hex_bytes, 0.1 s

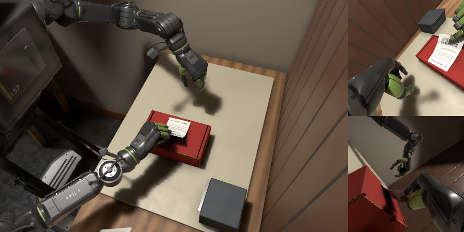R -44 767 481, 74 56 38, 22 -73 64, 0, tips 16 38 124, 17 50 125, 6 45 64, -10 43 57, -22 42 52. L 37 746 653, 1 100 0, -78 1 62, 21, tips 15 -21 124, 16 -72 125, 7 -44 75, -10 -40 66, -21 -39 60. Base. Camera 895, -3 81 58, 100 3 0

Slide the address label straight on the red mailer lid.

800800800800800800FEE8118087F7800800800800800800800800800800800800800800800800800800C6E800800800800800800800800800800800800800800800800800800
